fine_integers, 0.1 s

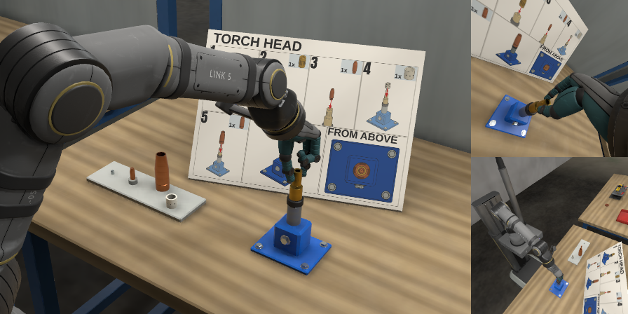R 557 -125 155, 0 -1 -100, 97 -25 0, 7, tips 13 25 105, 13 53 106, 6 37 61. Base. Camera -166 -500 660, 71 49 -51, 57 -82 2
55687,-12493,15473,24739,19257,-5,667,1321,2547,10519,1286,5254,10636,552,3694,6089,0,0,0

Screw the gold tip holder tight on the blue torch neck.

55692,-12493,15471,24742,19254,-6,880,621,2447,10519,1886,5354,10636,551,3687,6092,8,-12,0
